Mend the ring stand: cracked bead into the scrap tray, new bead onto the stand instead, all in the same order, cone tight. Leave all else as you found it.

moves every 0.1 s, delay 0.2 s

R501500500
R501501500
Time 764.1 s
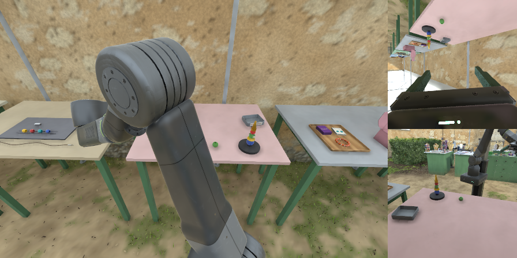C536 R459585395568535565429509570110e482522306

R501506500e500507500
R501512499e500514500
R501517499e500519500
R501522500e499521501
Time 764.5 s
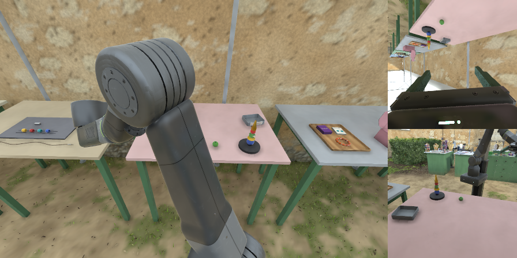C536 R461584397567535565428509569110e484521309

R501527500e497522502
R501524500e498521501
R501520499e500520500
R502519499e500520500
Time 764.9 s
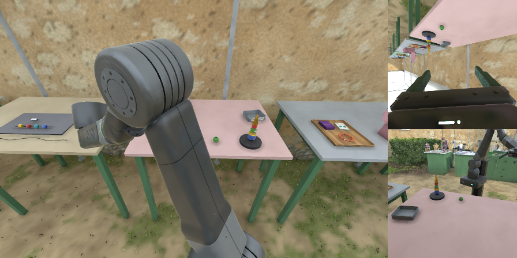C537 R459589393567535565428509569110e482525305

R502518499e500520500
R501518500e500520500
R501519500e499520500
R501519500e500520500
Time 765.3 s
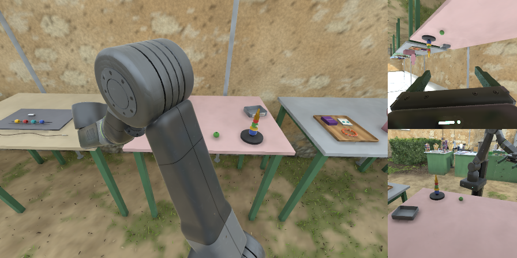C537 R466587393567535565428509569110e489523305

R501519500e500521500
R501520499e500521500
R501520499e500521500
R501520500e499521500
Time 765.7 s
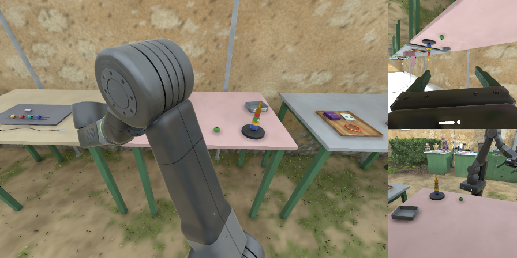C536 R466587397568535564429509570110e488523309

R501520500e499521500
R501517500e501520500
R501511500e502517499
R501504499
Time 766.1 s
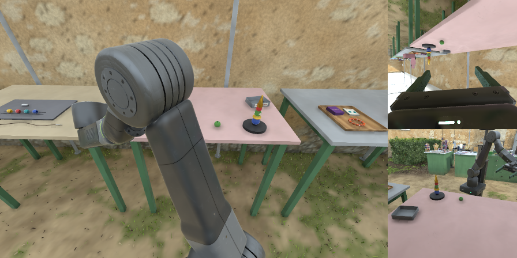C536 R463587393567535566428509568110e487524305

hold
hold
hold
R501501500
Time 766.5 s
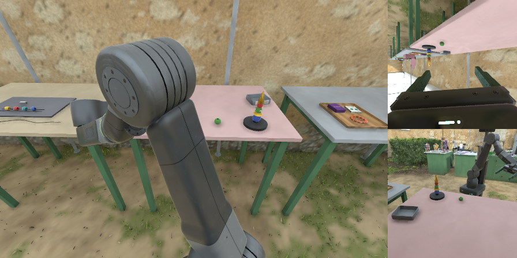C536 R467586396568535565429509569110e490524308

hold
R502501500500501502500
R506502499501502507500
R511505498502505514500
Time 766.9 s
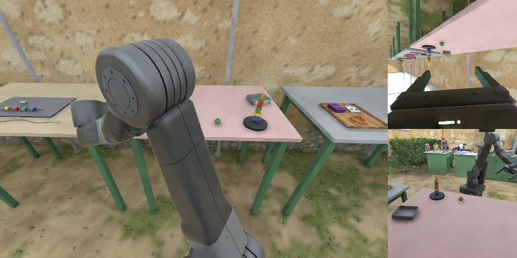C536 R467587396568536565429508570110e490524308

R515509495503508522500
R518512492505512530500
R519513489506516537500
R516514486506520542500
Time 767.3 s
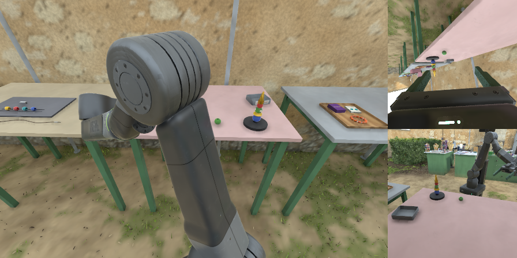C536 R465587393560553560439483577110e491516303

R512513483505524546500
R507510480505528548500
R502505479504531548500
R498500479502532547500
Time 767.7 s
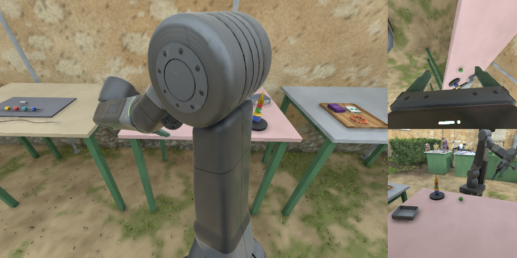C536 R478597387533581548495450587110e515515294

R495495481501532545500
R494491483499530541500
R494489486498526536500
R495489489497522529500
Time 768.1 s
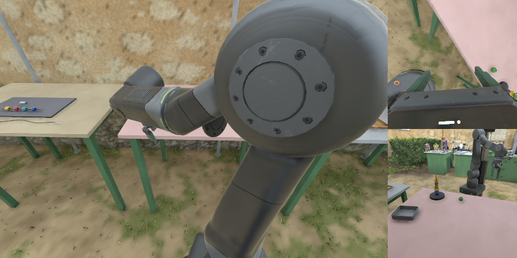C536 R476595379495590544564470570110e529514281

R496490492497516522500
R497494495498510514500
R499497498499504506500
hold
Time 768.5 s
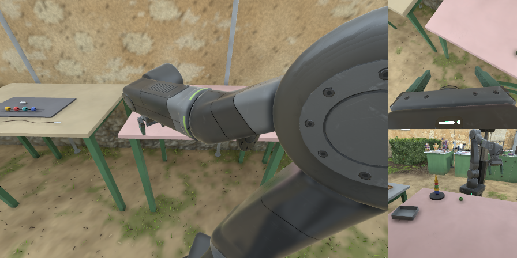C536 R474591375475586545586499551110e536514274

R501500500500500500500
R501500500
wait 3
B503496500
B508491500
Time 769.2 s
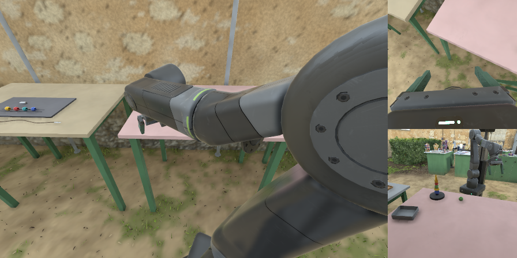C536 R474591375474586544586500550110e536515274

B513484500
B518478500
B523472500
B528467500
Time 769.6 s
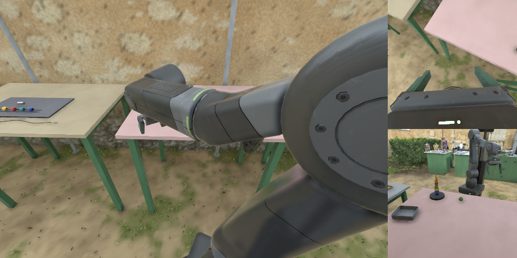C536 R472590373474586544586500551110e537513273

B531463501
B535459501
B538455500
B540452500
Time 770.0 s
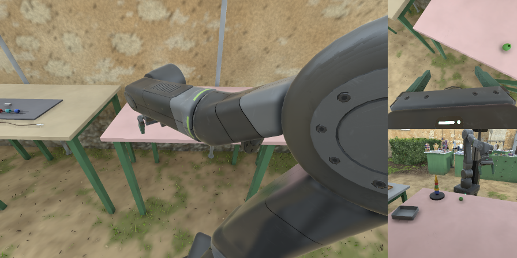C536 R474588377474586544586500551110e540511277

B542449500
B544447501
B545447501
B545447500
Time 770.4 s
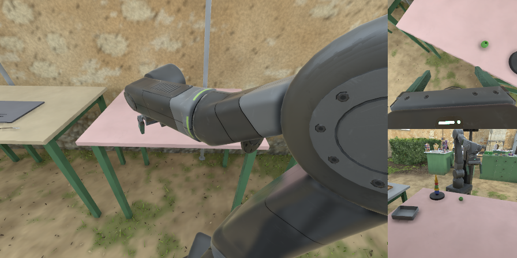C536 R476588376474586545586500550110e542511276

B544447500
B543448500
B542450501
B540453501
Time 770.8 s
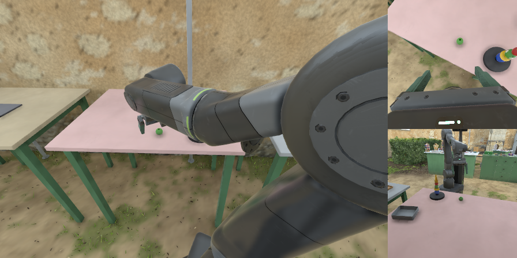C536 R476589374473586544586500552110e543513275

B537456500
B533460500
B529464500
B525469500
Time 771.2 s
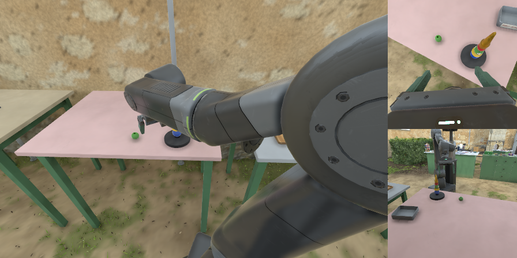C536 R477590379474586544586500551110e542513279

B521475500
B517481501
B512487500
B506493500
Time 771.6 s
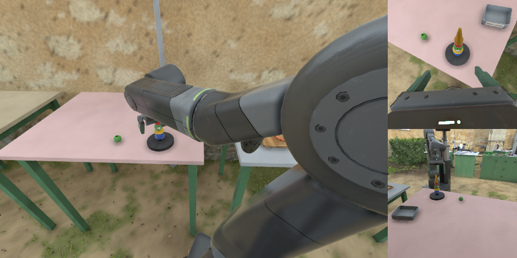C536 R468587375474586545587500550110e531511274

hold
hold
hold
hold
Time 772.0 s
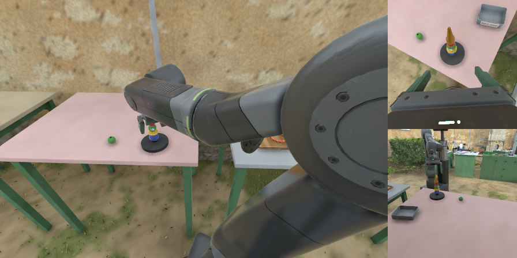C537 R467582373474586544586500550110e529506271

hold
R500499501499502500500
R499497503498505501460
R498495506496510501460
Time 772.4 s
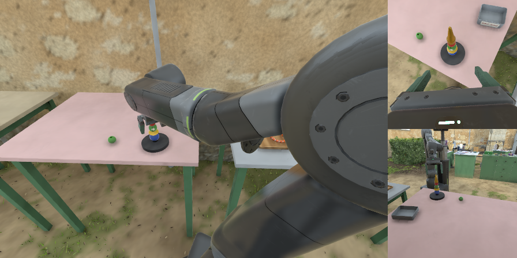C537 R467582373475586544587500549110e529506272

R497493508495514501460
R496492509494516501500
R496491509493516501460
R496491509493516502462
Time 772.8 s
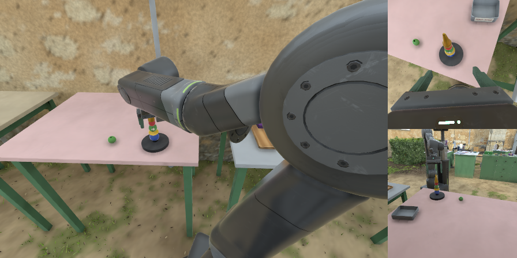C537 R466579376482589542595505531078e525506276

R496491509494517502500
R496491509494517501500
R496492509493516501500
R496492509493516502500
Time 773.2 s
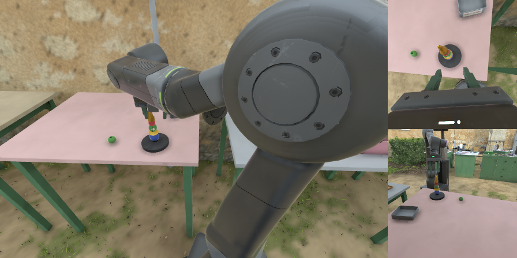C537 R464576380490593537599509505040e519506283

R496491509494516502500
R496492509494517501500
R496495508493517501500
R496497508493516502500
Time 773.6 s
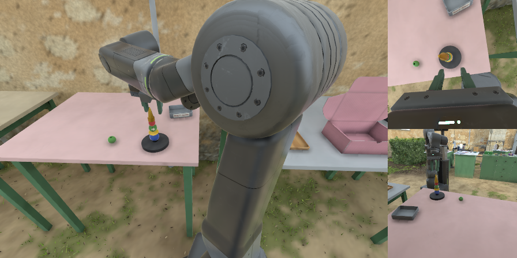C537 R462572384496596529597510479040e513506290

R496499508494516502500
R496501508494516501500
R496502508493517501500
R496502508493517502500
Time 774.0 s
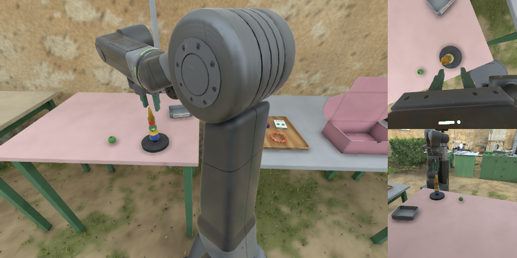C537 R460572388500598519589509455040e507508297

R496502508494516502500
R495502508494516502500
R495503508493516501500
R496503507494515501500
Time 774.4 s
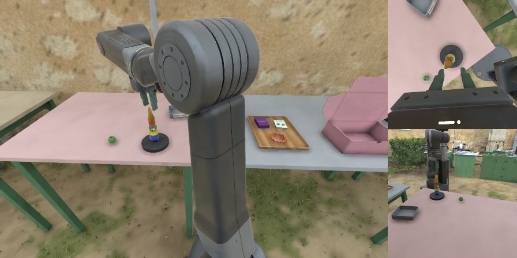C537 R457573392501600509574505433040e501510305

R497502506495513501500
R497500503497509501500
R498500502498505501500
hold
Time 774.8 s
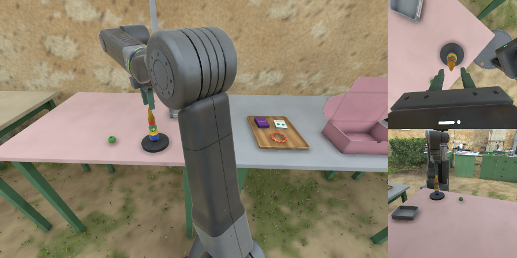C537 R456574394501600501559500419040e498513312

hold
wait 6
R501499499
R501499498
hold
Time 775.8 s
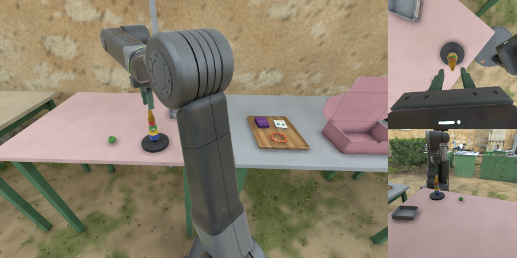C537 R455574395500600500558500419040e497513312

R501499499
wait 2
R501503499
R501508499
R501516500
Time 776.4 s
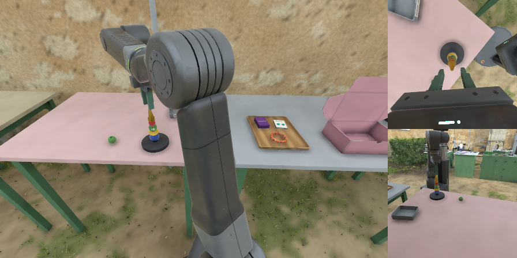C537 R455574394500600500558500419040e497513312

R501523500
R501525500
R501524499
R501518499
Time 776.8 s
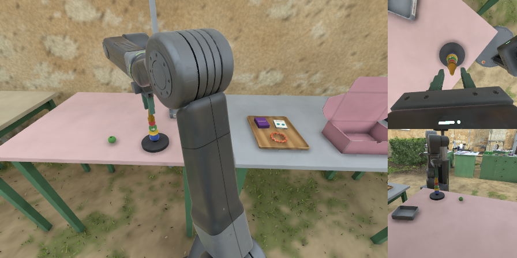C537 R455582395500600500558500419040e497514313

R500511499
R500504500
hold
R501499499500500500474
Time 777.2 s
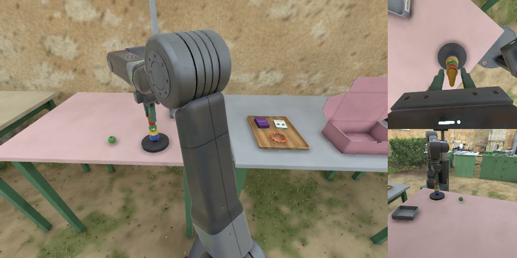C537 R455589395500600500558500419040e496514313

hold
hold
hold
hold
hold
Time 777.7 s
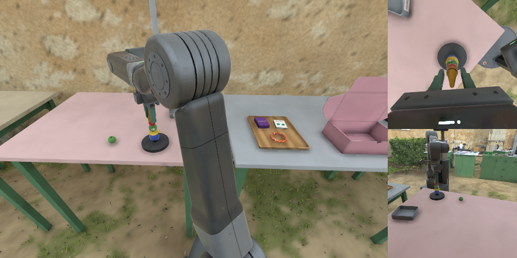C537 R455589395500600500558500419028e496514313

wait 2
R501502499
R501503499500497500500
R501504499500479500500
R501503499500459500500
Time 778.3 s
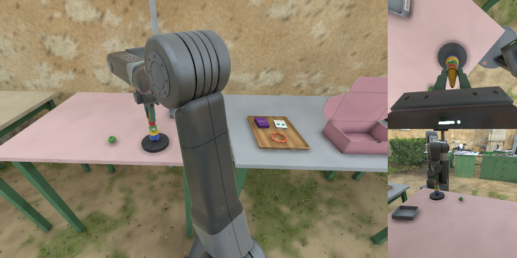C537 R455589395500600500560500420027e496514313

R501503499500449500500
R501502499500447500500
R501502499500448500500
R501502499500448500500
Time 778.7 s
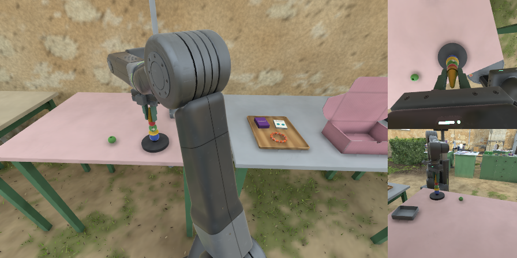C537 R455590395500600500597500477025e497514313

R501501499500447500500
R501501499500447500500
R501500499500448500500
R501500499500448500500
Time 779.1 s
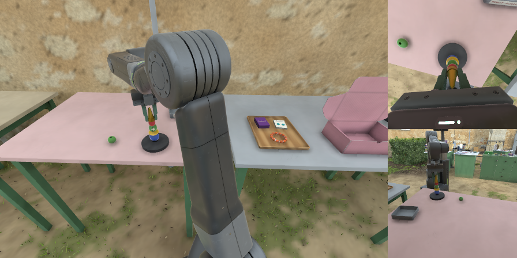C537 R455590395500600500585500553025e497514313

R501500499500448500500
R501499499500448500500
R501499499500448500500
R501498499500448500500
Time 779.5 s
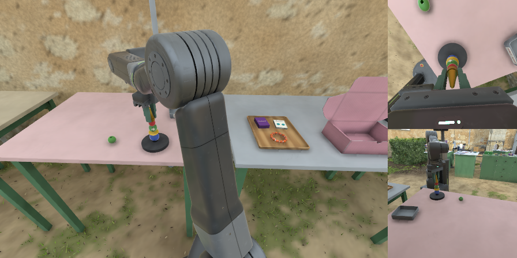C537 R456590395500600500522500597025e497514313

R501498499500448500500
R501498499500448500500
R501498499500448500500
R501498499500448500500
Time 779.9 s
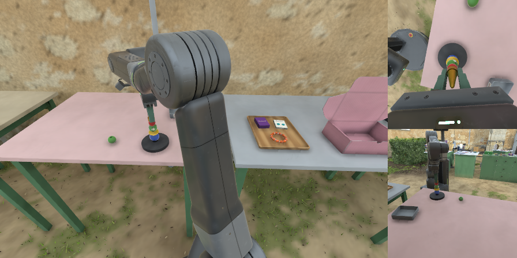C537 R456590395500600500446500584025e497514313

R501498499500449500500
R501498499500449500500
R501498499500448500500
R501498499500451500500
